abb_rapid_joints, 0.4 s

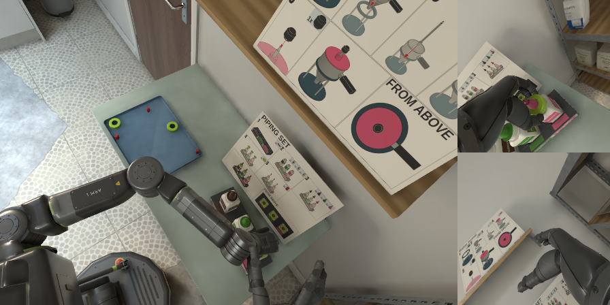R joints 69 -1 -2 121 11 -80 84, 531 -122 553, 63 77 11, 73 -63 26, 96, tips 15 -12 123, 21 106 124, 4 106 125, -13 107 122, -28 104 102. L joints 100 2 -91 69 63 -71 60, 603 -89 149, 0 1 -100, -98 21 0, 40, tips 15 -19 124, 25 -74 126, 6 -74 125, -9 -40 60, -21 -39 55. Torso joints 237. Base. Camera 359 -83 1067, 30 34 -89, 88 -45 13
T_ROB_R: MoveAbsJ [69.3,-1.3,-2.3,120.9,11.3,-80.2,84.4], vmax, fine, tool0;
T_ROB_R: g_MoveTo 96.0;
T_ROB_R: Set_thumb [15.0,-12.0,123.1];
T_ROB_R: Set_index [21.1,105.7,124.2];
T_ROB_R: Set_middle [3.9,106.3,125.3];
T_ROB_R: Set_ring [-12.5,106.7,121.6];
T_ROB_R: Set_little [-28.1,104.4,102.2];
T_ROB_L: MoveAbsJ [99.9,2.1,-91.1,68.7,63.2,-70.7,59.7], vmax, fine, tool0;
T_ROB_L: g_MoveTo 39.9;
T_ROB_L: Set_thumb [15.3,-18.9,124.3];
T_ROB_L: Set_index [24.6,-73.9,125.6];
T_ROB_L: Set_middle [6.5,-73.6,125.4];
T_ROB_L: Set_ring [-9.5,-39.9,60.4];
T_ROB_L: Set_little [-20.9,-39.4,54.6];
Set_torso [237.5];
Set_base [0.0,0.0,0.0];

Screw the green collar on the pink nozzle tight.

T_ROB_R: MoveAbsJ [69.4,-1.2,-2.3,120.9,11.3,-80.3,84.4], vmax, fine, tool0;
T_ROB_L: MoveAbsJ [94.6,6.2,-82.0,60.8,87.0,-59.5,-3.0], vmax, fine, tool0;
T_ROB_L: g_MoveTo 25.4;
T_ROB_L: Set_thumb [16.1,-41.0,119.3];
T_ROB_L: Set_index [23.0,-61.6,123.4];
T_ROB_L: Set_middle [6.3,-62.1,122.3];
T_ROB_L: Set_ring [-9.5,-40.0,58.2];
T_ROB_L: Set_little [-21.0,-40.5,51.9];
